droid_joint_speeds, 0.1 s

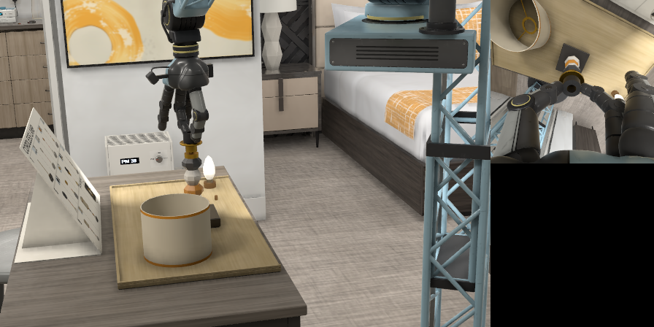R joints -75 70 -68 129 -93 -61 173, 515 171 242, 0 0 -100, 75 -67 0, 27, tips 0 -28 176, 30 101 174, 0 23 177, -30 98 175. Torso joints 768. Camera -217 1822 683, 33 -90 -28, -94 -33 -3

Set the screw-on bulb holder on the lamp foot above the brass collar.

[-0.04, 0.10, -0.06, 0.00, 0.06, -0.11, -0.01, 0.92, 0.000, -0.080, 0.035, 0.000, 0.000, 0.000, 0.000, 0.112, 0.051, 0.000, 0.000, 0.000, 0.006]
